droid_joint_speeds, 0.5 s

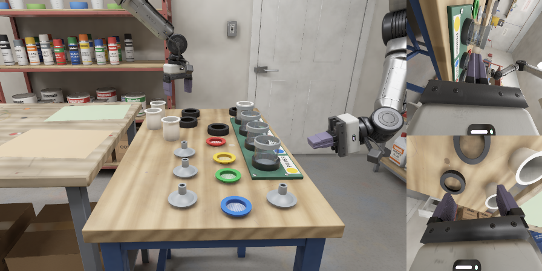R joints -45 57 -65 107 -33 -47 62, -166 -324 982, 0 0 -100, 62 -78 0, 82. L joints -2 22 -47 66 122 -52 -40, 237 54 932, 0 -97 -25, 0 -25 97, 0. Torso joints 708. Base. Camera 870 -251 1210, -93 2 -37, 2 100 0

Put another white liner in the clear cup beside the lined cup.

[-0.13, 0.14, 0.14, -0.29, -0.30, 0.37, 0.40, 0.13, 0.00, 0.00, 0.00, 0.00, 0.00, 0.00, 0.00, 1.00, 0.000, 0.000, 0.000, 0.000]
